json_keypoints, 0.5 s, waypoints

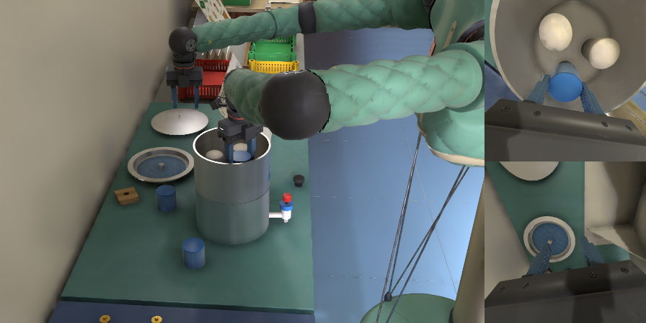R 842 -288 202, 0 0 -100, -100 -8 0, 57. L 642 100 236, 0 0 -100, -77 -64 0, 56. Base. Camera 550 1469 1058, 5 -85 -52, -100 -6 0
{"right": {"points": [841.7, -287.9, 321.6, 880.3, -284.5, 201.8, 804.0, -290.5, 201.5]}, "left": {"points": [641.3, 100.0, 356.0, 612.4, 75.7, 235.9, 671.3, 124.3, 236.2]}, "base": [0.0, 0.0, 0.000]}

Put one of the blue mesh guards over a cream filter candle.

{"right": {"points": [842.0, -287.0, 321.5, 880.7, -284.3, 201.7, 804.4, -290.1, 201.4]}, "left": {"points": [641.8, 100.4, 345.3, 615.9, 79.1, 225.4, 667.2, 121.4, 225.2]}}
